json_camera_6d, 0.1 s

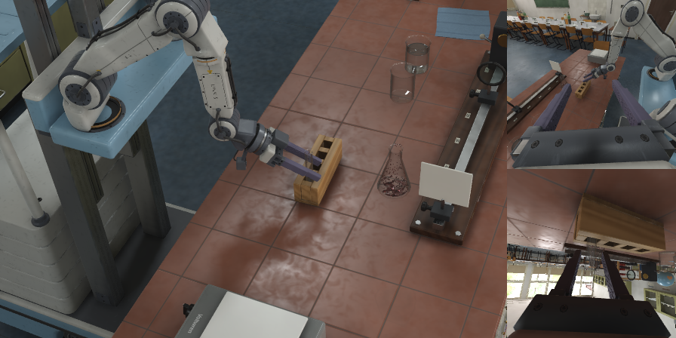R 143 -1 1891, 86 42 31, 9 -70 71, 40. L 45 -558 1951, 4 91 -42, -100 4 -2, 80. Camera 1411, -8 -72 -69
{"right": {"position": [0.143, -0.001, 1.891], "rotation": [-0.510, 0.583, 0.633, 0.087, -0.697, 0.712], "gripper": 0.040}, "left": {"position": [0.045, -0.558, 1.951], "rotation": [0.003, -0.421, -0.907, -0.999, 0.038, -0.020], "gripper": 0.080}}

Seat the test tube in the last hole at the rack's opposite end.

{"right": {"position": [0.142, -0.002, 1.891], "rotation": [-0.510, 0.582, 0.633, 0.087, -0.698, 0.711], "gripper": 0.040}, "left": {"position": [0.044, -0.558, 1.951], "rotation": [0.002, -0.421, -0.907, -0.999, 0.038, -0.020], "gripper": 0.080}}
